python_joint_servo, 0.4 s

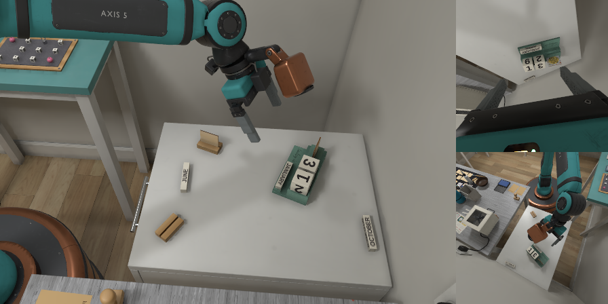R joints -9 9 100 -28 54 62, 806 34 888, 37 -32 -87, 65 76 -1, 110. Camera 587 -503 1475, 16 61 -77, 97 -25 0
arm.servo_j([-0.158, 0.152, 1.749, -0.482, 0.948, 1.089])
arm.gripper.move(0.110)

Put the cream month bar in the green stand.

arm.servo_j([-0.148, 0.165, 1.743, -0.363, 0.995, 1.018])
